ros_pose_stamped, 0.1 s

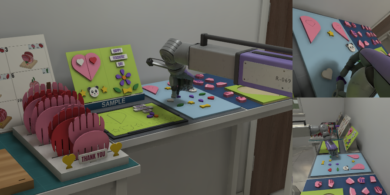R 728 -171 21, -1 0 -100, 26 -97 0, 0, tips 18 35 104, 19 59 104, 7 33 78, -8 30 69, -18 31 62. Base. Camera -221 1232 601, 58 -75 -33, -78 -62 2
pose: {position: {x: 0.7280, y: -0.1712, z: 0.0213}, orientation: {x: 0.991, y: 0.132, z: -0.004, w: 0.002}}
gripper: {position: 0.0000}
thumb: {thumb_x: 0.0176, thumb_y: 0.0349, thumb_z: 0.1041}
index: {index_x: 0.0191, index_y: 0.0588, index_z: 0.1042}
middle: {middle_x: 0.0070, middle_y: 0.0332, middle_z: 0.0779}
ring: {ring_x: -0.0080, ring_y: 0.0300, ring_z: 0.0695}
little: {little_x: -0.0176, little_y: 0.0309, little_z: 0.0621}
base: {forward: 0.0000, left: 0.0000, turn_left: 0.000}

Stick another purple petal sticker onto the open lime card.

pose: {position: {x: 0.7209, y: -0.1442, z: 0.0214}, orientation: {x: 0.961, y: 0.277, z: -0.002, w: -0.001}}
gripper: {position: 0.0005}
thumb: {thumb_x: 0.0171, thumb_y: 0.0362, thumb_z: 0.1025}
index: {index_x: 0.0197, index_y: 0.0549, index_z: 0.1021}
middle: {middle_x: 0.0069, middle_y: 0.0331, middle_z: 0.0779}
ring: {ring_x: -0.0081, ring_y: 0.0301, ring_z: 0.0684}
little: {little_x: -0.0171, little_y: 0.0310, little_z: 0.0631}
base: {forward: 0.0001, left: 0.0002, turn_left: 0.000}
